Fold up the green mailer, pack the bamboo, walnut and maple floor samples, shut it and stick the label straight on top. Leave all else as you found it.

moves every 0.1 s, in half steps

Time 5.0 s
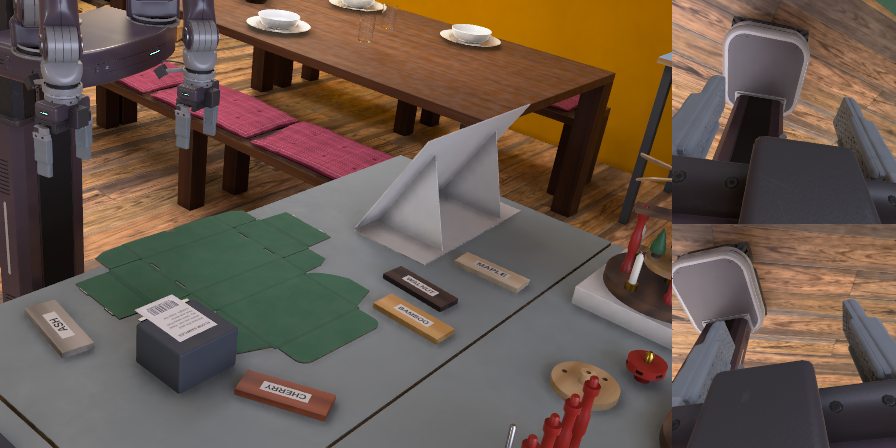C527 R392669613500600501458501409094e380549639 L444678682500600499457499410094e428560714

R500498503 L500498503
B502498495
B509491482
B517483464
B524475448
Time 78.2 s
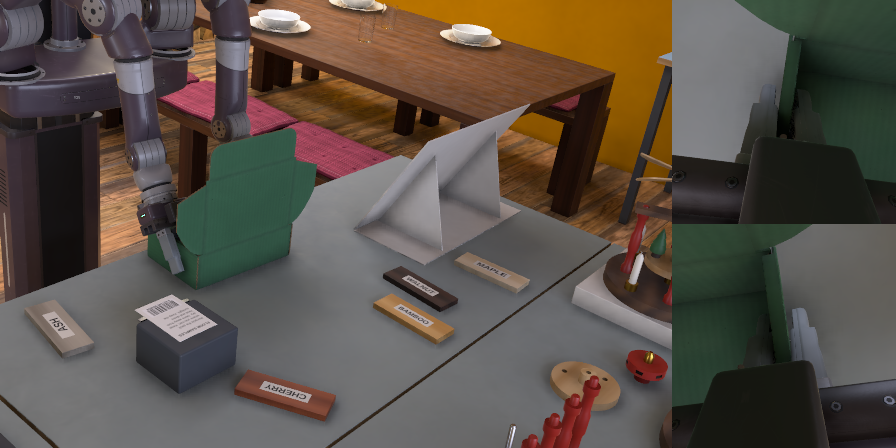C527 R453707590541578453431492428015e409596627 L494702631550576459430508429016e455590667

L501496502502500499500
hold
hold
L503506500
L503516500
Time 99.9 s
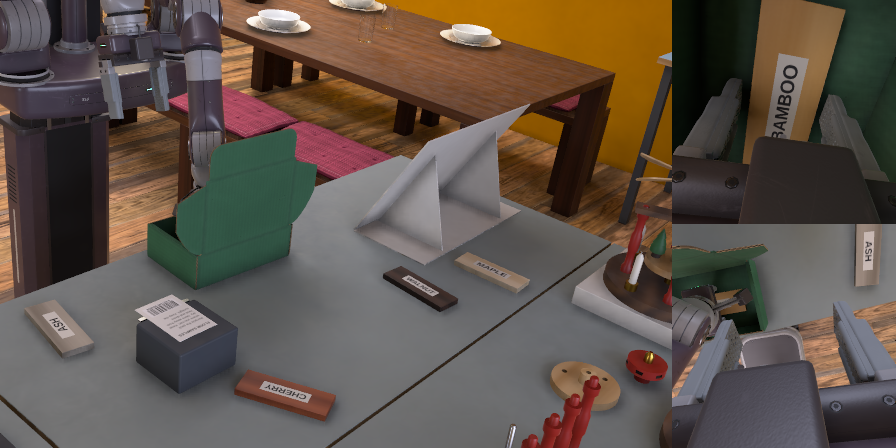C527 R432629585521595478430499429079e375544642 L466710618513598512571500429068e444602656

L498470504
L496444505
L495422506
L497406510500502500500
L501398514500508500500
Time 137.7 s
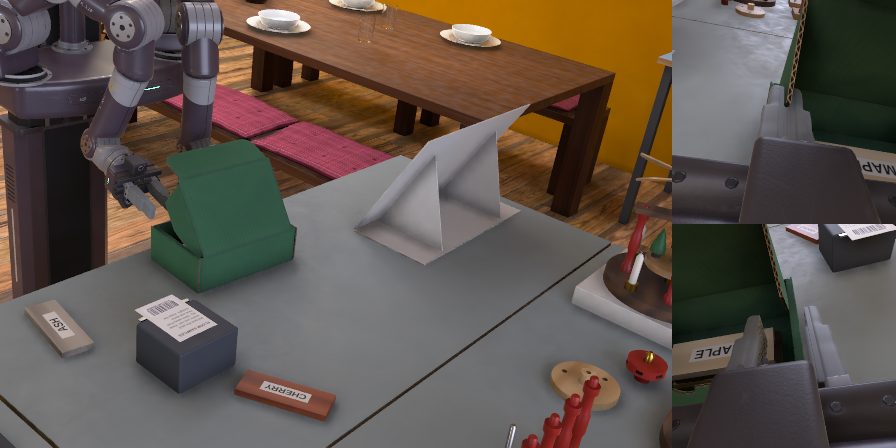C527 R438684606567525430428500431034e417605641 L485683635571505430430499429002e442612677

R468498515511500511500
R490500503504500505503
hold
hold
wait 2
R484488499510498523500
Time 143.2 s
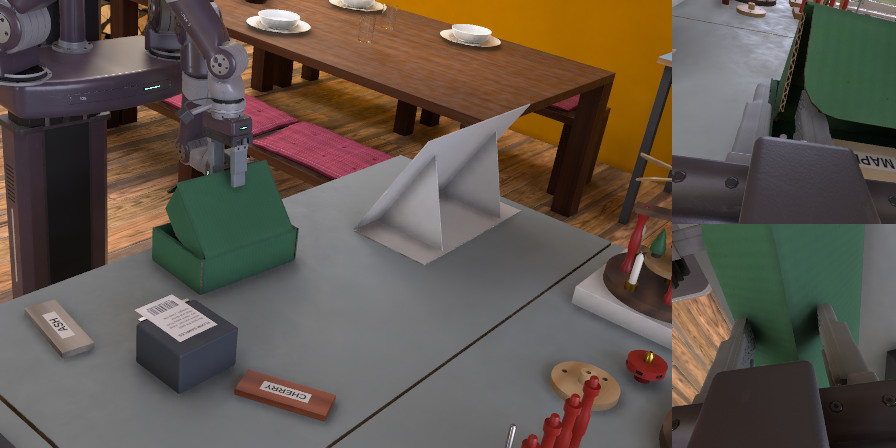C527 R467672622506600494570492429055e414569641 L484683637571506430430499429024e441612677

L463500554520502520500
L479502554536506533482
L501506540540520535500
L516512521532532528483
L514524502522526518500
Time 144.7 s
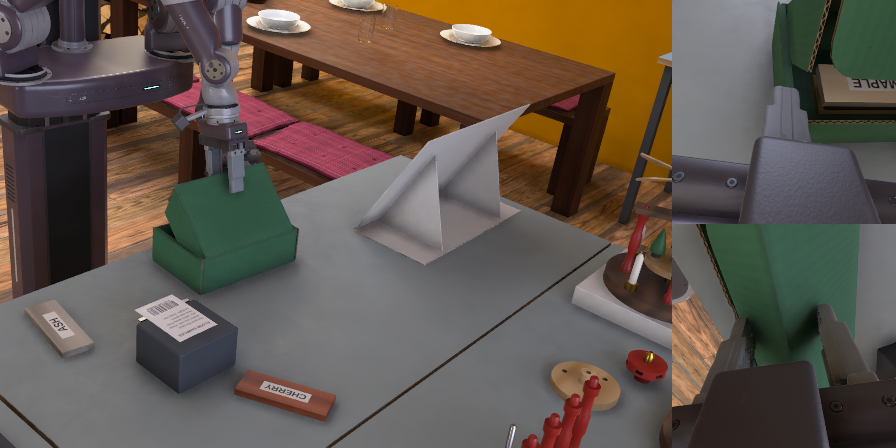C527 R467677621516597482568476431051e414569643 L481691645551546427418500442000e452595686

R494542512484498479500
R493532511491498489500
R495530509495498494500
R495528509500500500500
R492526509506500505505
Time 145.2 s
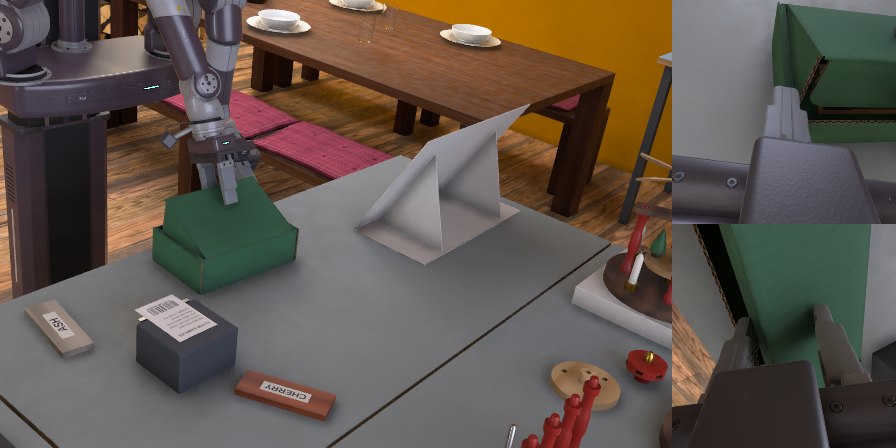C527 R465685623526593474566463434049e413574646 L481691645551546427418500442000e452595686

R491524507514500515500
R492522506518500519500
R495516504514500515500
hold
hold
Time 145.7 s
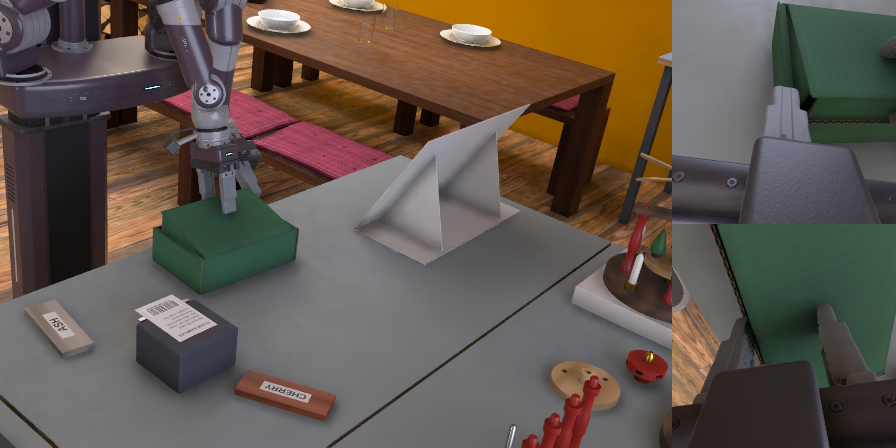C527 R464689624516597483569477431055e418575643 L481691645551546427418500442000e452595686

hold
hold
hold
R494502505505500504500
R487506510508500507511
R483510513510500510500
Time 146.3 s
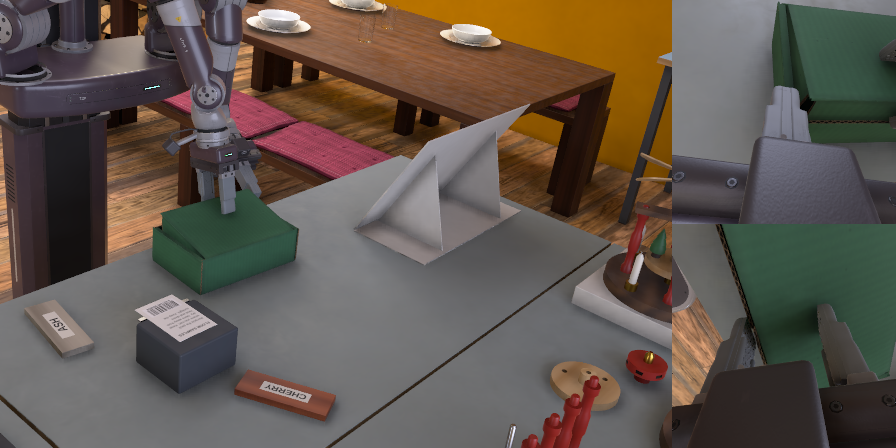C527 R463690625514598486569480430065e419575643 L481691645551546427418500442000e452595686

R484512515511500511517
R484514515511500511500
R487516513509500508510
R489520509505500506500
R495518504502500503500
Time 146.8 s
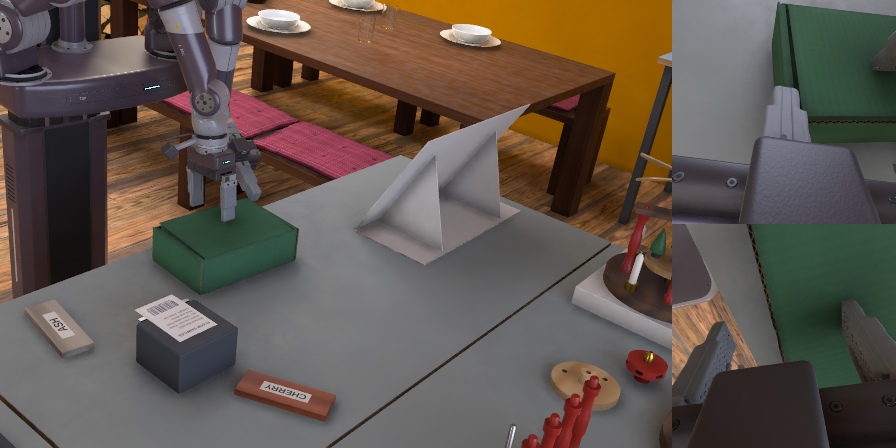C527 R460693628507600493570490429093e420577642 L481691645551546427418500442000e452595686

R497512502
R498502501 L498504501503500500510
R497482500 L502486506504500502506
R496462498 L506466518505500504522
R487440493498500497500 L516452541509500505500
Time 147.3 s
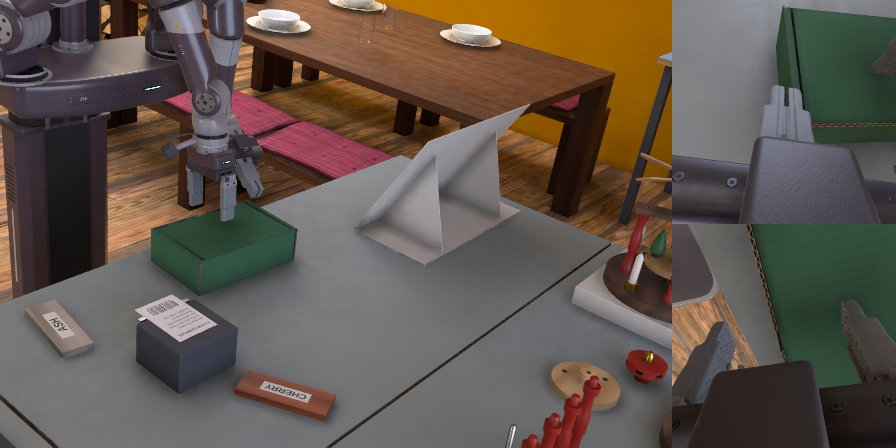C527 R459692628506600494570491430092e419576642 L482688647551548428418500442006e453591688

R476428486496500495494 L522450564516498511540
R466428476495500494500 L526454576518498514524
R462438471492500493500 L528458575518498514513
R468456475494500495500 L523468558515498509500
R478472482495500496500 L515478539511500507500
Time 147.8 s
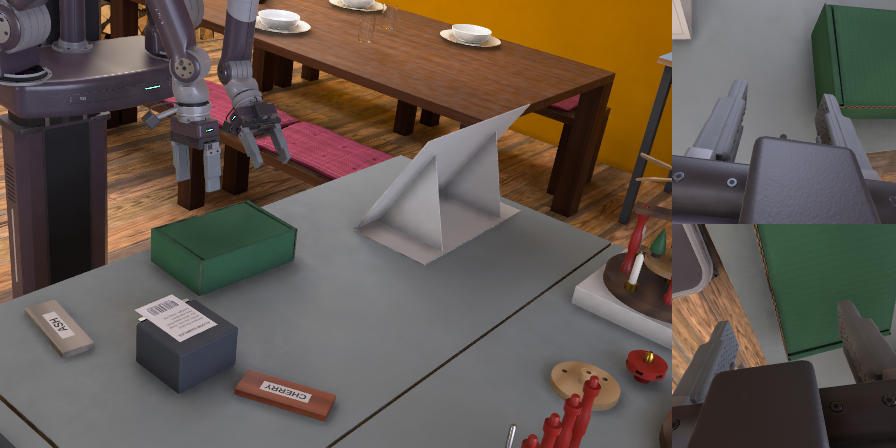C527 R452676623512599489570484430086e408562642 L488677664546562436419500441059e456572704

L508490519505500504500
R495496496
hold
hold
R492498481496500495500
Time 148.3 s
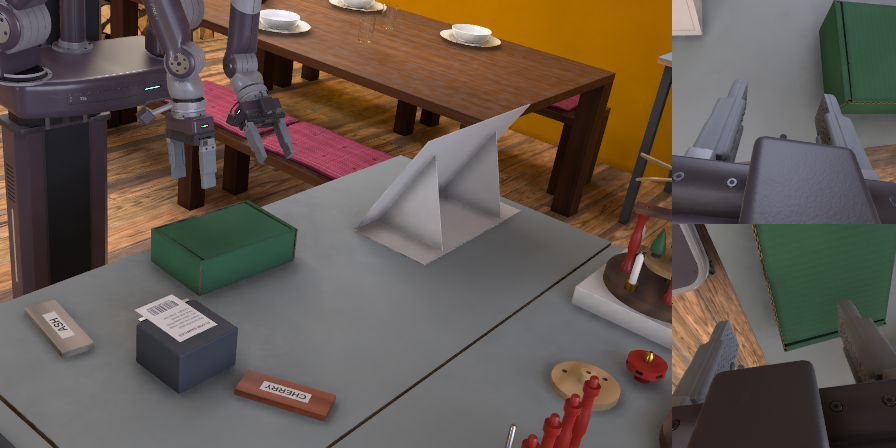C527 R451674621512599488570483430086e406560642 L490676666545564438419500441059e456570706

R487498454493500491500
R478500413486498485500
R470500384481498482500
R465500367479496476500
R464498363478496474500
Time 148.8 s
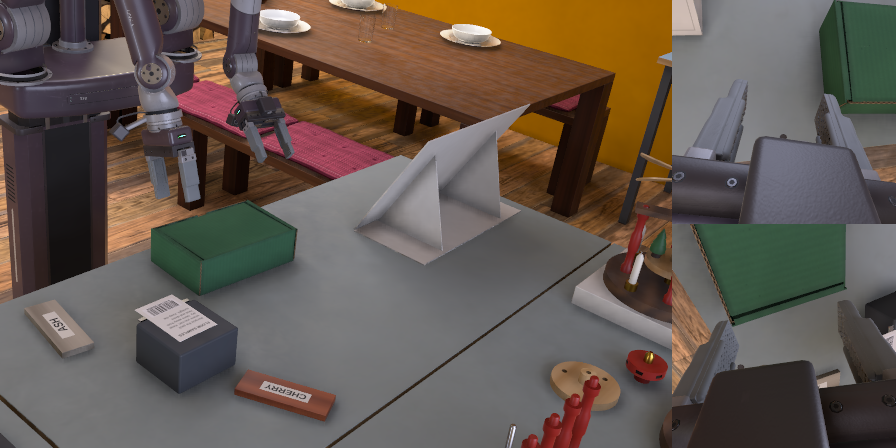C527 R446675598526594476567465435086e399562632 L490676666545564438419500441059e456570706

R464496363476498476500
R463494361476498476500
R464494359476498476500
R464494359474498477500
R467494366474498477500
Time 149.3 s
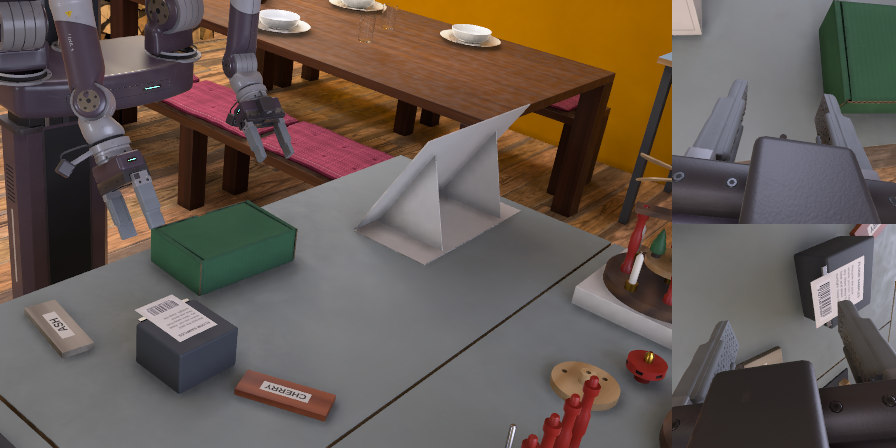C527 R437675562546580460559439446086e384575620 L490676666545564438419500441059e456570706

R467494376477498477500
R472494405482500484500e472548464 Le502500499
R482494438487500490500
R491494472
hold
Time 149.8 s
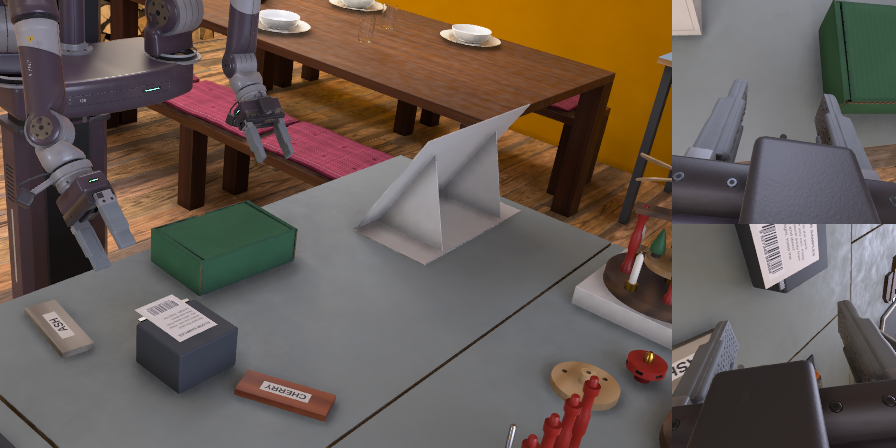C527 R432674541556568452551426455086e378584611 L489676666545564438419500441059e456570706

hold
hold
R500498500499500498500
hold
R504506505496500495491
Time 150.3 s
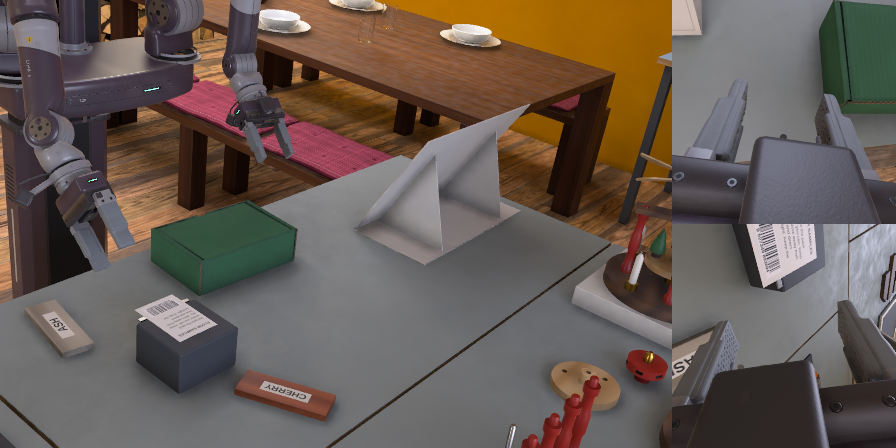C527 R432674541556567451550426456086e378585612 L489676666545564438419500441059e457570706

R513518507491500489500
R524536512482500481485
R533552517476500473500
R539560518471502469487
R541554511471502469500
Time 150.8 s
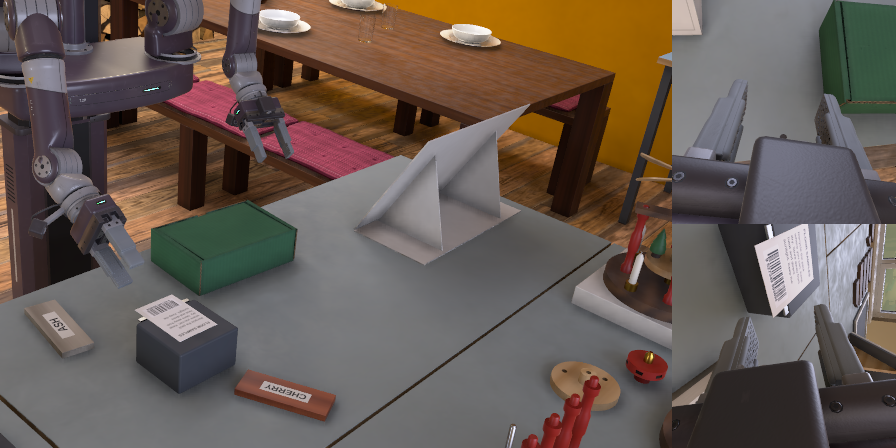C527 R439685544567548443536412468049e379603615 L489676666545564438419500441059e457570706

R537542499477502477495
R537524486
R536508477496500495497
R533500474
R524500479
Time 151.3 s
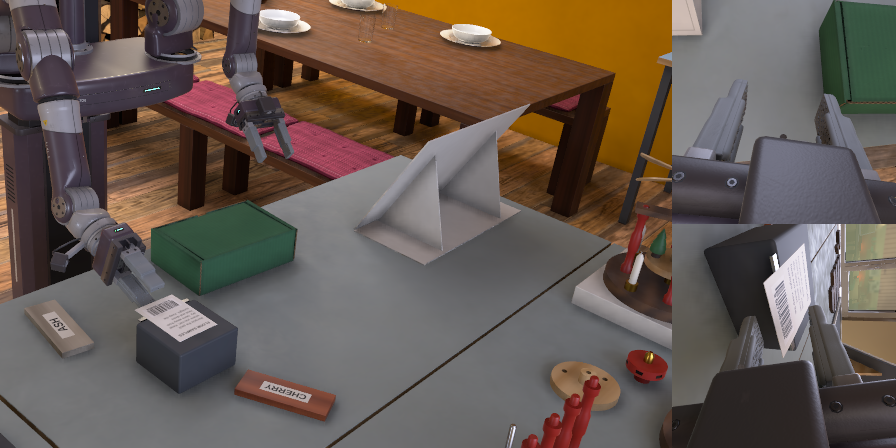C527 R449691540571535438526406477041e384617612 L490676666545564438419500441059e457570706

R516498485
R509498493500500500460
hold
hold
hold
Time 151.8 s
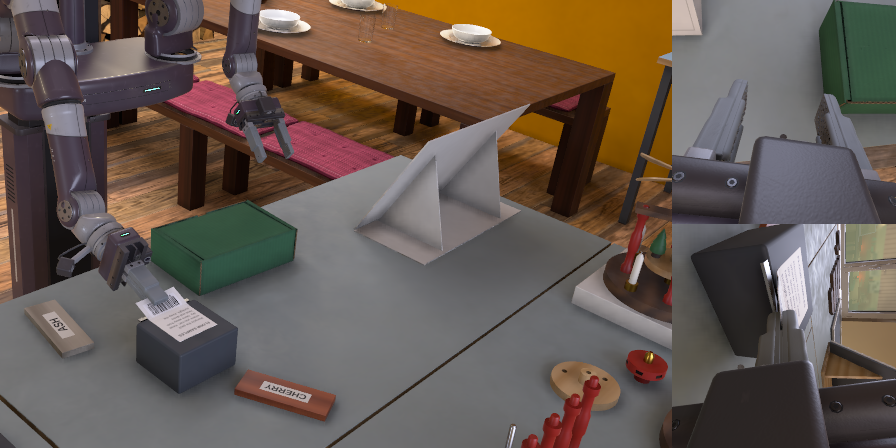C527 R451692538571535438526406477000e385619611 L490676666545564438419500441059e457570706

hold
hold
R498492501
R500482500
R502472499
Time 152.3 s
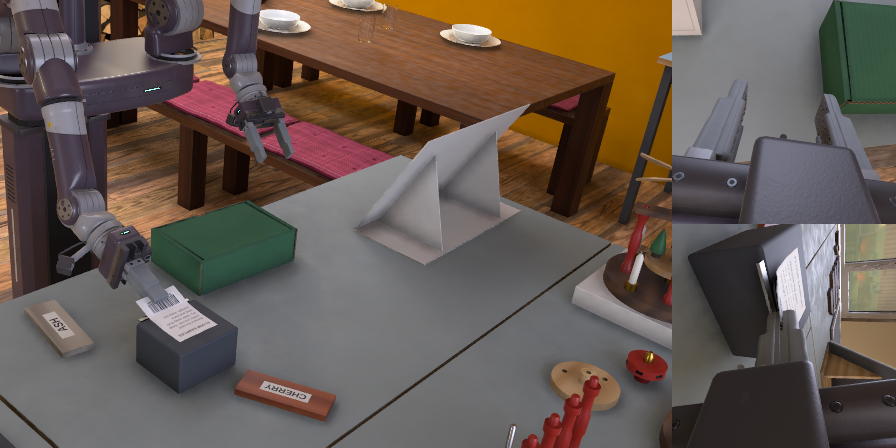C527 R451690537571535438526406477000e385617611 L490676666545564438419500441059e457570706

R503466498
R504458499
R504452499
R502442499
R497438502
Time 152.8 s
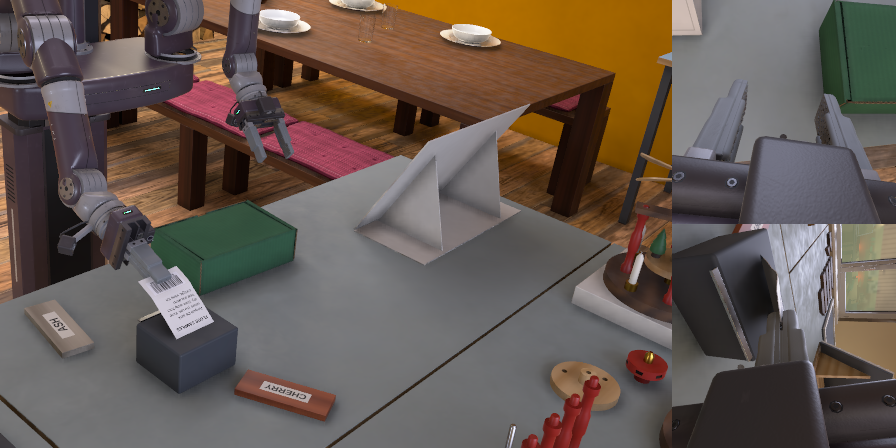C527 R452679537571535438526406477000e385609613 L490676666545564438419500441059e457570706

R485436514
R472440526
R468456530
R471474525
R481488515
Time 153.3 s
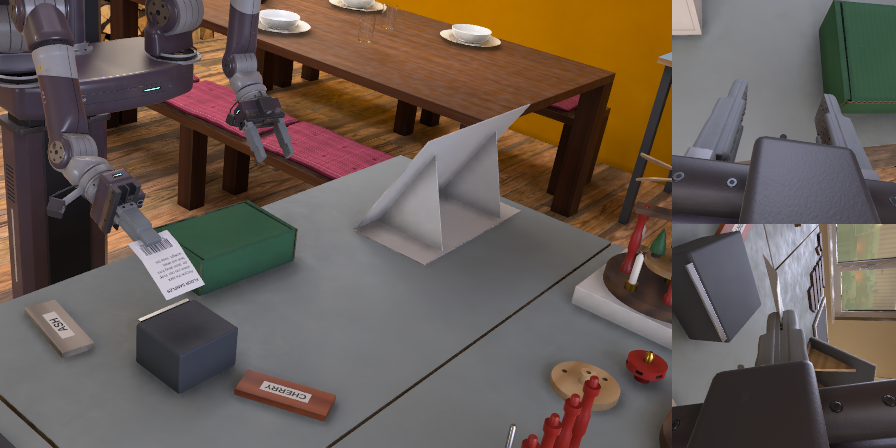C527 R446667542571535438526406477000e380597619 L489676666545564438419500441059e457570706

hold
hold
hold
R500498523e504488505 L494496479499512496494
R501498547501502502500e510472513 L490496452498528491478e501508489
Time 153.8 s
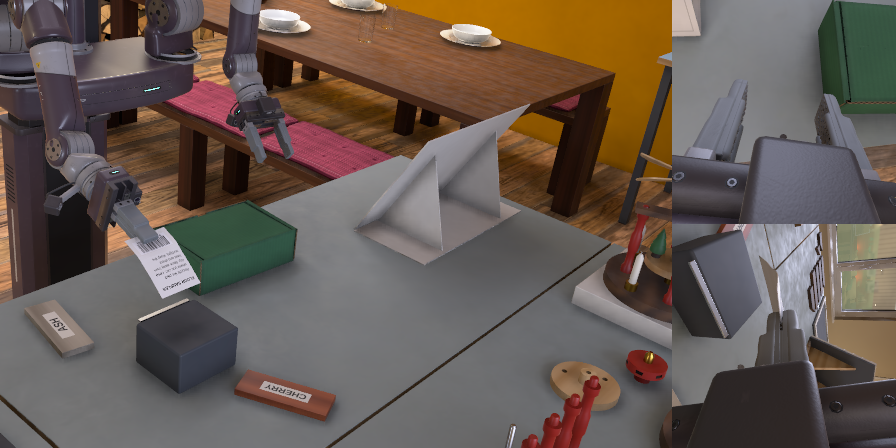C527 R446666544571535438526406477000e379595620 L489676664544564437417501444059e457570706

R503500582502502503500 L484494411497550487500e509514475
R503502612504504505500 L476492382497570482483
R504500629504504505500 L471490365494580479500
R504502636504504505500 L469492365494584479487
R505502633504502505500 L471492371495580481500
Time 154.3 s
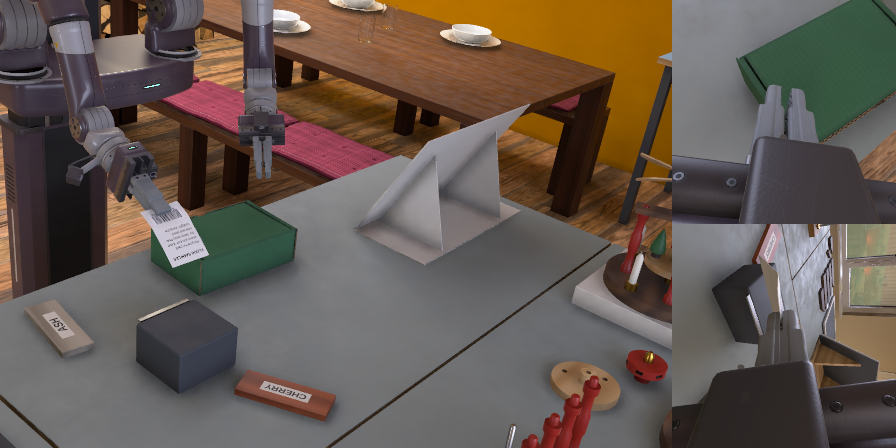C527 R447667572567539437529408473000e380586635 L484674635510557419401514498004e461575696

R503502634506502505500 L474492381495574481495
R503504634506504505500 L478494410496558485500
R505502633504504505500 L485494445497538490500
R505500630504502505500 L492496473498518494500
R504500619504502505500
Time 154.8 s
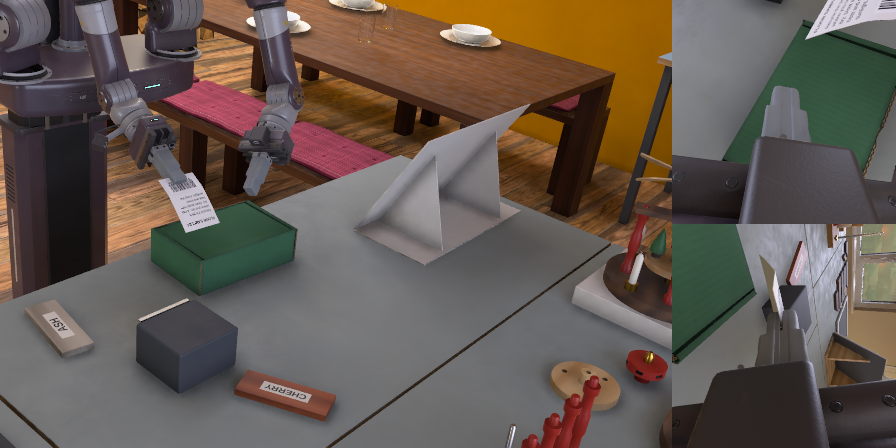C527 R448667606563545437532411468000e383579652 L479673614480556420412526540000e465581685

R503502589
R501502557502500503500
R501500527
hold
R498498504
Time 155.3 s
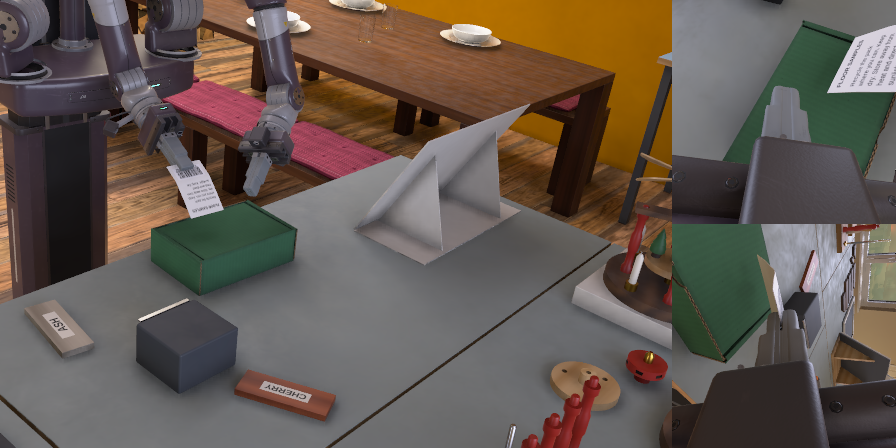C527 R448668619562547437533412467000e385577658 L479673614480556420412526539000e465581685

hold
hold
R509502495498500497500
R523506490495500494500e526518495
R538512483493498491500e550528489
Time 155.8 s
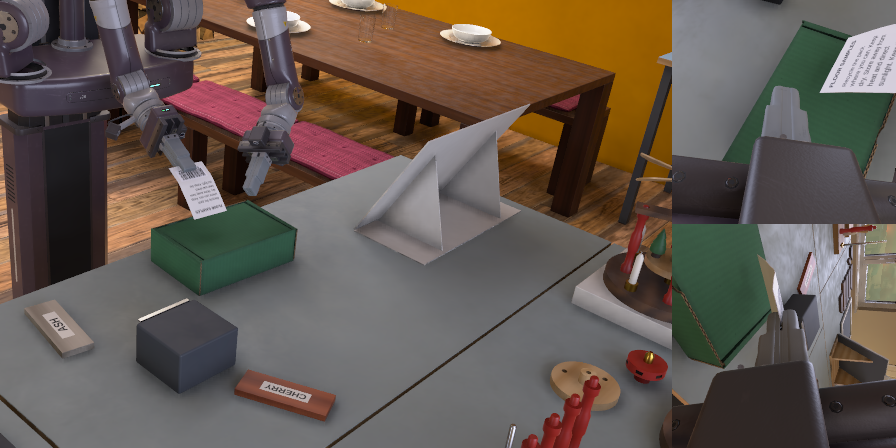C527 R450668618563545436532411468000e387579658 L479673614480556419412526539000e465581685

R549518482489498489500e563536487
R548524483489498489500e561546488 L498498501e500502500
R537528486490498490500 L497498500
R521532491 L494504492
R506536498 L492514483
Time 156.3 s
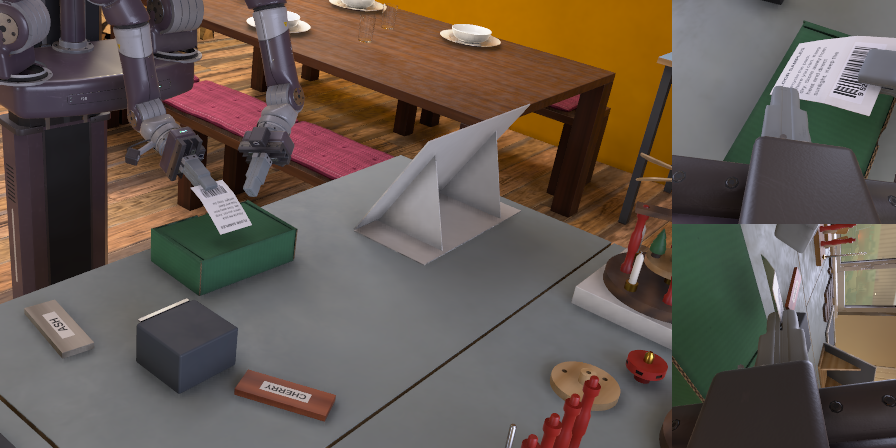C527 R461675614566535434525406476000e400590655 L479674613481556419412526539000e465582685

R497538502 L489526470
R492536506 L487534460
R492532509e524526502 L486538455
R490528510e526522500 L486538455e498524478
R492526509 L487536464
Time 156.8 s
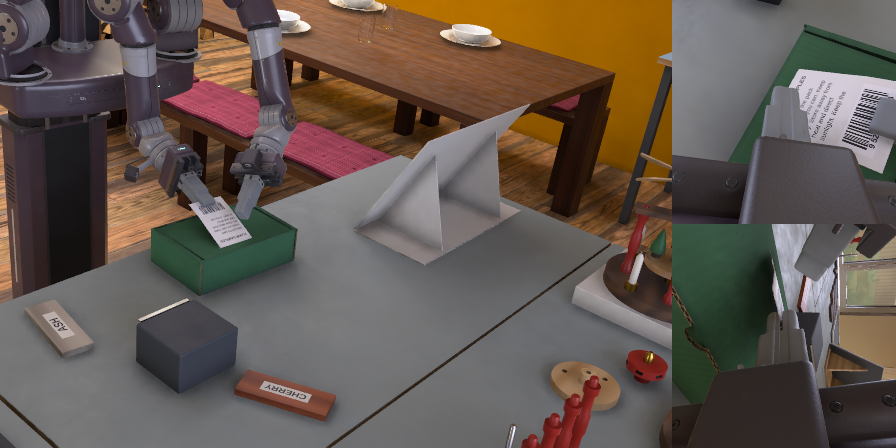C527 R460685615566535434525406476000e405598655 L476683603480556420412526540000e464591677

R491524507 L490536475
R492518506 L495532486
R494512505 L496524495
L497516500
R498500501500498500510 L498512501
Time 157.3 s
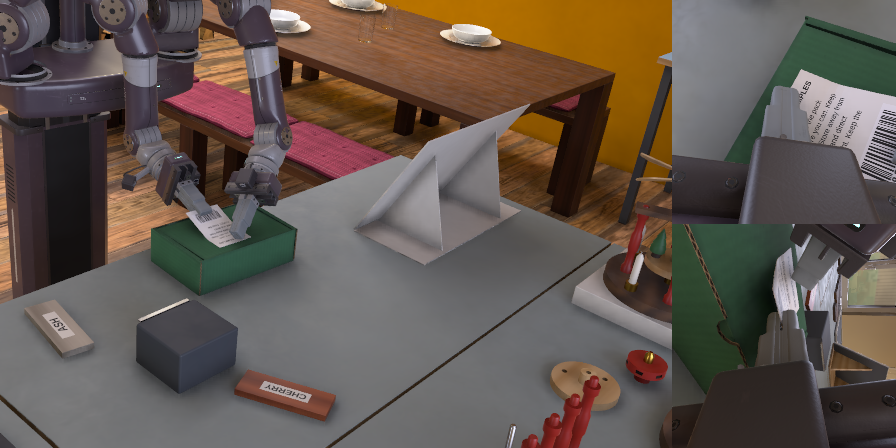C527 R459689616566535434525406476000e407602656 L475690600480556419412526540000e465598674

R498496501500498500508
R498496501500500500508 L498508501
R498494501
R497492502
R491492507
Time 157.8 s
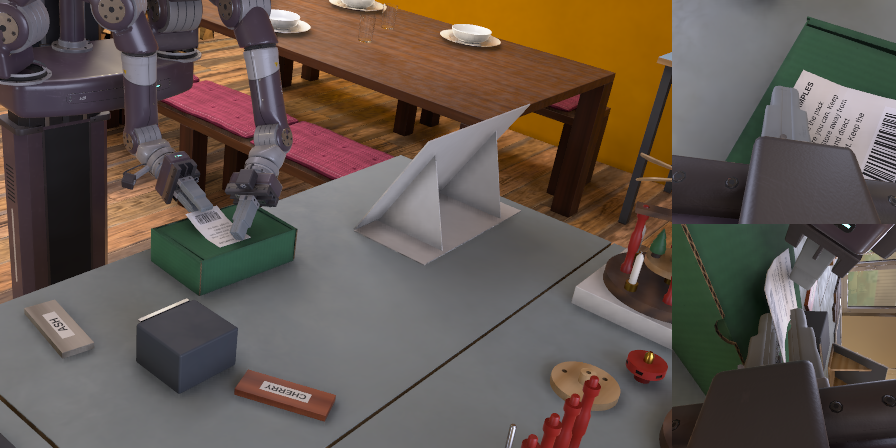C527 R458688616567535434525406476013e406601656 L476690599480555419412526539000e465599674

R482494516
R472496526
R468496530
R471496528e504494522
R477496523e510496520 Le499502498
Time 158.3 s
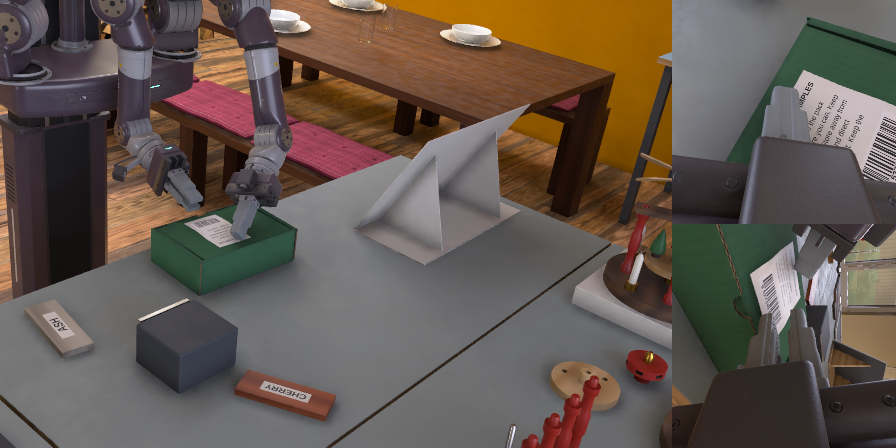C527 R452687622567535434525406476013e405599661 L476690599480555419412526539000e465599673

R487498513
hold
hold
hold
hold
R491488495 L497492502
